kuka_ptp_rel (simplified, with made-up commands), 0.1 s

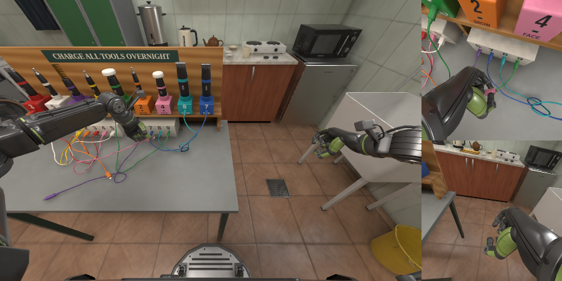R joints -9 127 -23 119 50 0 103, 439 -373 166, 16 43 -89, 96 -26 4, 16, tips 17 25 107, 17 69 108, 7 43 74, -10 40 66, -21 39 59. L joints 91 52 -98 83 90 -69 85, 551 268 96, -18 -56 -81, -59 -59 54, 0, tips 14 -37 106, 18 -57 110, 7 -45 63, -10 -43 56, -22 -42 51. Torso joints 386. Base. Head 0 46. Camera 103 -1 556, 69 0 -72, 0 -100 0

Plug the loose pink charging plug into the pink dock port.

L: PTP_REL {A1 -0.31, A2 1.64, A3 -0.42, A4 2.95, A5 -3.15, A6 2.22, A7 -1.21}
L: GRIP(0.1)
